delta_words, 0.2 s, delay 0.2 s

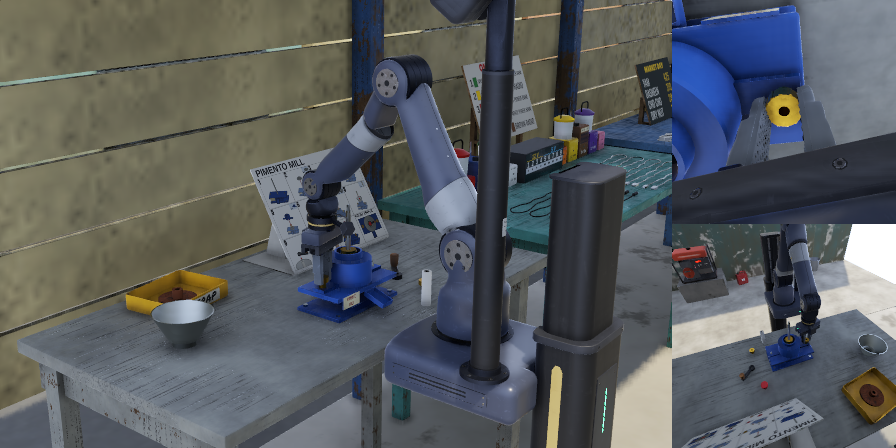R -35 723 1937, 0 100 0, -49 0 -87, 25. Base. Camera 817, 0 29 96, 100 1 0

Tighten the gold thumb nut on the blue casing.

R up 1 open 12 B500500500
